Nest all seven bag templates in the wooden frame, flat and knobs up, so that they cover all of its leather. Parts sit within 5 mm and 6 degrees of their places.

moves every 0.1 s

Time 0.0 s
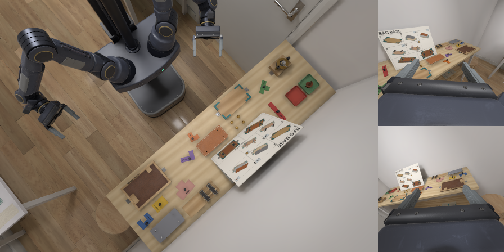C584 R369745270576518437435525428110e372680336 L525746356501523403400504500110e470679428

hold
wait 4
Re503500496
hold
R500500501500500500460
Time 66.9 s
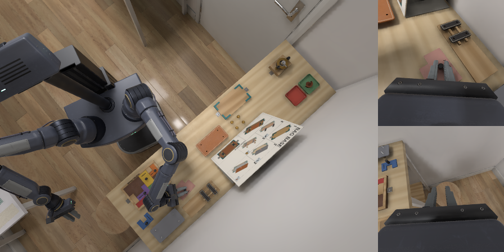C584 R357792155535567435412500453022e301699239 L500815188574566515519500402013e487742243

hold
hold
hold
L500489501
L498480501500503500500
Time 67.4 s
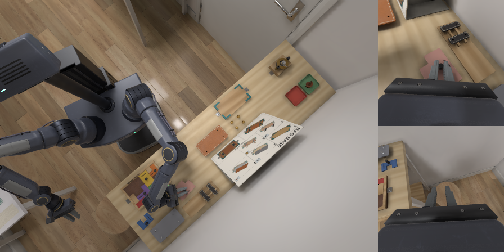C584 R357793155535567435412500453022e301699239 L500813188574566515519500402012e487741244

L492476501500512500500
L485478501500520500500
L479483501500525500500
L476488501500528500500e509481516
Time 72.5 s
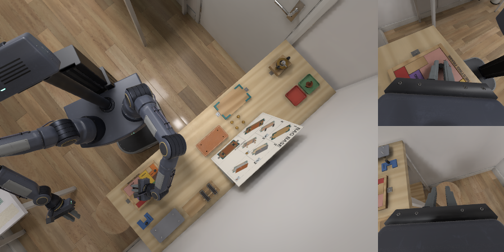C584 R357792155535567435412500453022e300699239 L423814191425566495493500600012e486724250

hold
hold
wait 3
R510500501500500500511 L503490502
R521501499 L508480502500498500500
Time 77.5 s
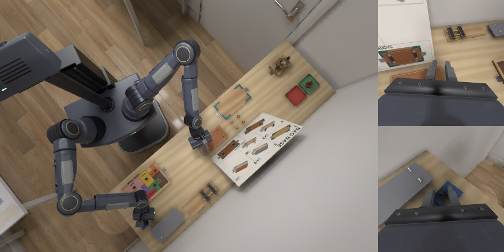C584 R444815139502564424400500498033e374741188 L526793241531567432409500458021e500710346

hold
R499499500500500500468
hold
hold
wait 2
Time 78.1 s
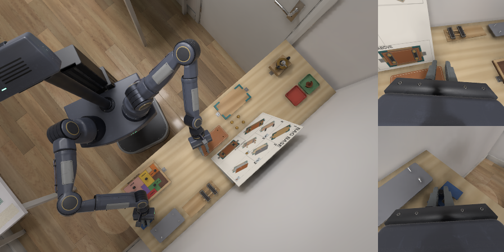C584 R444815139502565424400500498013e374741188 L526793241531567432409500458021e500710346

hold
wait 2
R499489501
R500479504500498500500
R505473516500490500500
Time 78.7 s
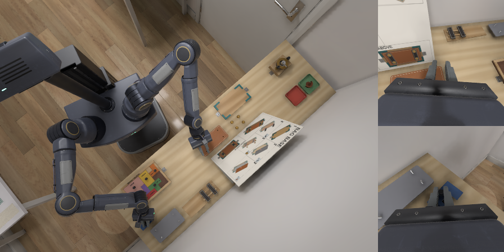C584 R444811140503564424400500496013e373738188 L526793241531567432409500458021e500710346

R510472530500481500500
R512479538500476500500
R514488542501473500500
R514494542501471500500
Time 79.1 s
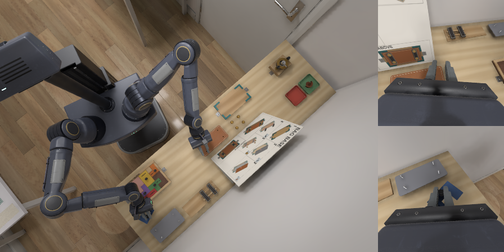C584 R450802155528565429407500463013e364728190 L526793241531567432409500458021e501710346

R513497539500472500500e480495500
R513498539500472500500
R513499539501471500500
R513499538501472499500
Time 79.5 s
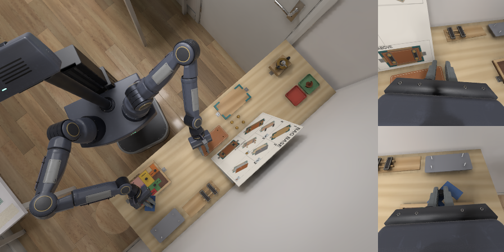C584 R456801172555565448431499427013e356725190 L526793241531567432409500458021e500710345

R512500538500472499500
R513501541500471499500
R513502542500472500500
R513503544500474500500
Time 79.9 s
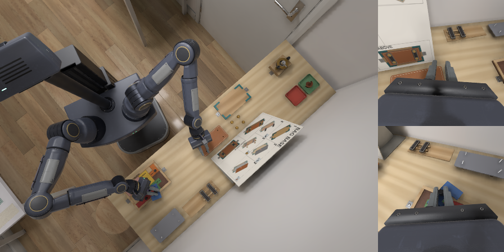C584 R461802187571565471462500407013e354723191 L526793241531567432409500458021e500710345

R513506543500477500500
R510513533501483500500
R506518521501489500500
R502518511500494499500
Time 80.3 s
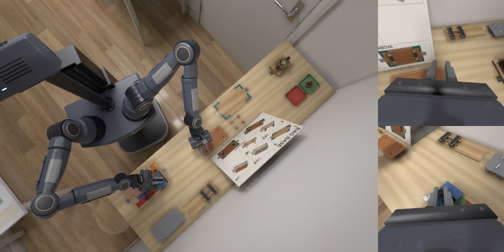C584 R467807204576565495493500400013e359726190 L526793241531567432409500458021e500710345

R499514503
R498507500
hold
hold
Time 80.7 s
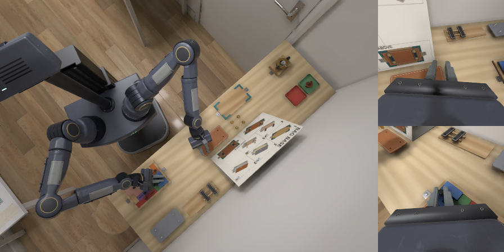C584 R467811205576564496495500400013e359731188 L526793241531567432409500458021e500710345

R500500501
R500501500
R500502500
R499503501
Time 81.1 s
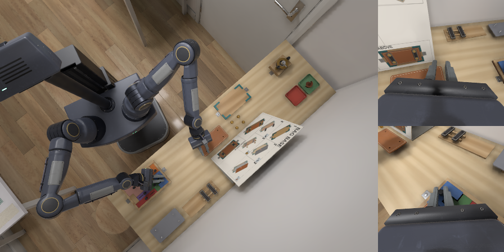C584 R467812205576564496495500400013e359732188 L526793241531567432409500458021e500710345

R499503501
R499503500
R499504500
R498505500
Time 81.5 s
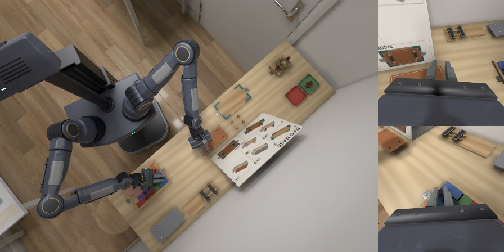C584 R467813205577564496495500400013e359734187 L526792241531567432409500458021e500710345

hold
hold
R498501500
R498498500
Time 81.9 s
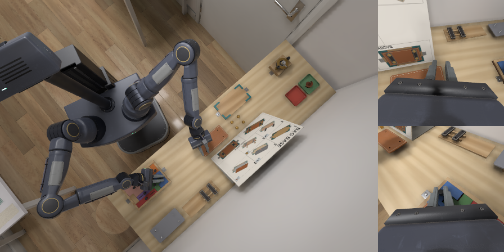C584 R467813205577564496495500400013e358734187 L526793241531567432409500458021e500710345

hold
R499499500
R499501500
R499502500
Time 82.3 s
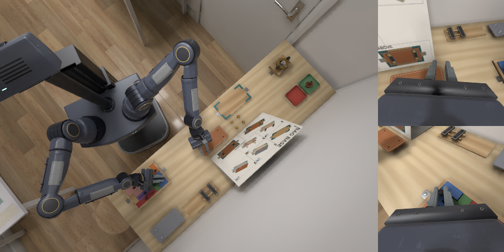C584 R467813204577564496495500400013e359733187 L526793241531567432409500458021e500710345

R499503501
R499504501
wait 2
R499500501500500500510
R499500501500500500509
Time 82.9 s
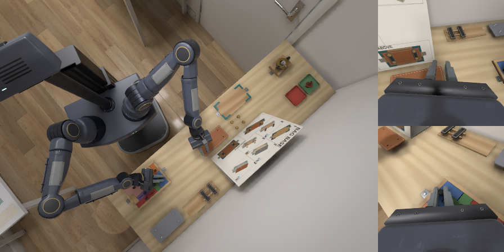C584 R467814204576564496495500400013e359734187 L526793241531567432409500458021e500710345

hold
hold
hold
hold
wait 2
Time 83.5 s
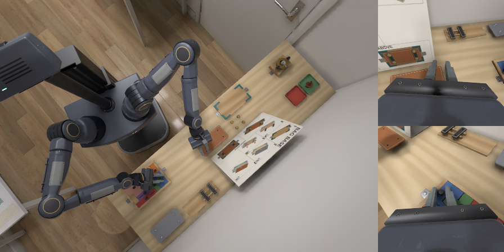C584 R467814205576565496495500400022e359735187 L526793241531567432409500458021e500710345

R497490500
R493480501
R487469504500501501500
R481460508
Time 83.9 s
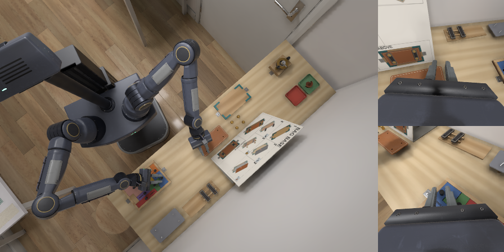C584 R465809205576565496495500400022e357725190 L526793241531567432409500458021e500710345

R476456513500502501500
R474459516500502501539
R476465516501502501500
R480472513
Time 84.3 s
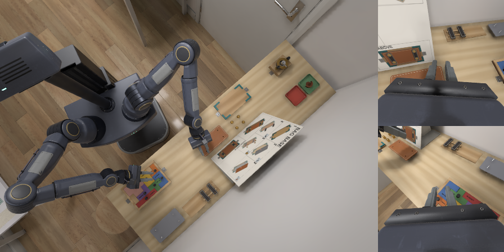C584 R454789211575566493491500400022e348703205 L526792241531567432409500458021e500710345

R486480509500500501500
R490487506
R495494504
R497498501
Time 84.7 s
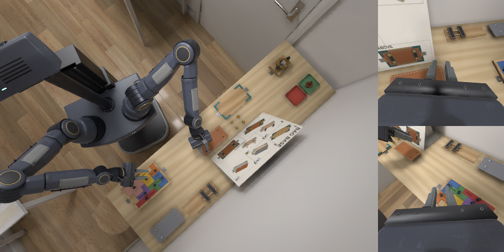C584 R450783214574567493491500400022e346694216 L526793241531567432409500458021e500710345

hold
hold
R499499501500501500500
hold
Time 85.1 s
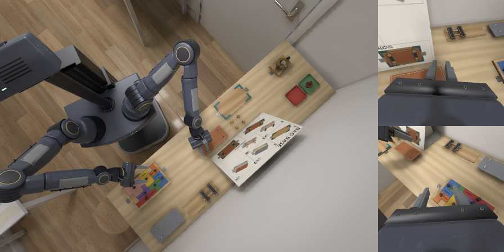C584 R449783214574567493490500400061e346693216 L526793241531567432409500458021e500710345

hold
hold
hold
hold
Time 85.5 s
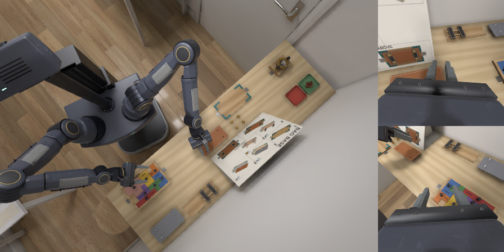C584 R449783214574567493490500400061e346693216 L526793241531567432409500458021e500710345

hold
hold
hold
hold
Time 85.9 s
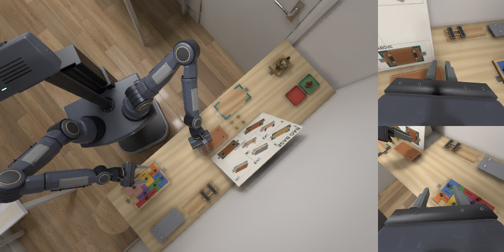C584 R450783214574567493490500400061e346693216 L526793241531567432409500458021e500710345

done
